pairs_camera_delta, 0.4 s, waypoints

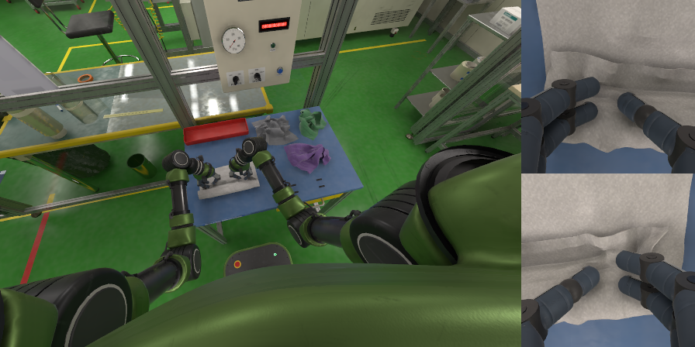R -92 15 875, 0 46 89, 97 -21 11, 14, tips 0 -16 145, 12 15 147, -12 15 147. L -240 46 859, 0 46 89, 97 -21 11, 15, tips 0 16 146, 12 -15 147, -12 -16 147. Base. Camera 1634, 0 -47 -88

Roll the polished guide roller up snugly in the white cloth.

R: position x=+3 y=+8 z=-15 rotation rx=-0.5 ry=+0.0 rz=+0.0 grip=+1 thumb thumb_x=+0 thumb_y=+0 thumb_z=+0 index index_x=+0 index_y=+0 index_z=+1 middle middle_x=+0 middle_y=+0 middle_z=+0 | L: position x=+4 y=+8 z=-15 grip=+1 thumb thumb_x=+0 thumb_y=+0 thumb_z=+0 index index_x=+0 index_y=+0 index_z=+0 middle middle_x=+0 middle_y=+1 middle_z=+0 | base forward=+0 left=+0 turn_left=+0.0
